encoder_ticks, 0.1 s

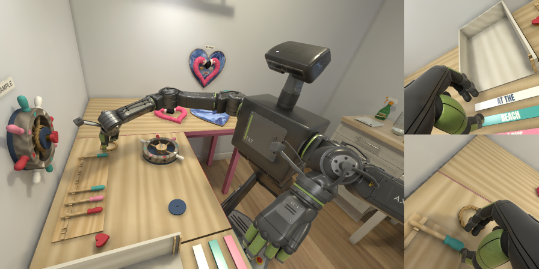R joints 83 44 -89 65 51 -100 128, 580 -453 66, 16 -5 -99, -26 -97 1, 28, tips 15 26 124, 23 68 126, 7 69 125, -10 40 66, -22 39 60. L joints 110 71 -86 132 78 -85 62, 404 248 232, 0 0 -100, -100 0 0, 28, tips 15 -25 124, 23 -69 125, 6 -68 125, -10 -40 66, -21 -39 60. Torso joints 375. Base. Camera 670 312 609, -56 -65 -52, -80 57 15
2992,2549,1039,2791,2633,909,3505,28,15,26,124,23,68,126,7,69,125,-10,40,66,-22,39,60,3303,2851,1070,3553,2934,1081,2755,28,15,-25,124,23,-69,125,6,-68,125,-10,-40,66,-21,-39,60,375,0,0,2048

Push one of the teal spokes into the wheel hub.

2991,2549,1039,2791,2632,910,3506,28,15,25,124,24,69,126,6,70,126,-10,41,66,-21,39,60,3303,2851,1070,3553,2934,1081,2755,28,15,-26,124,24,-69,125,6,-68,125,-10,-40,66,-21,-39,60,375,0,0,2048
